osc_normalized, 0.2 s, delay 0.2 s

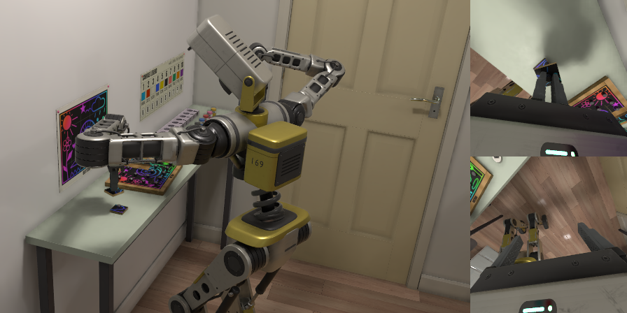R 269 -300 257, 0 0 -100, 0 -100 0, 110. L 339 288 87, 0 1 -100, 87 -49 -1, 11. Base. Camera -942 1292 904, 57 -72 -39, -76 -65 9

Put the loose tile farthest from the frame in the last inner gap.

[0.000, 0.000, 0.000, 0.000, 0.000, 0.000, -1.00, 0.197, -0.307, 0.000, -0.001, 0.003, -0.317, 1.00, 0.000, 0.000, 0.000]
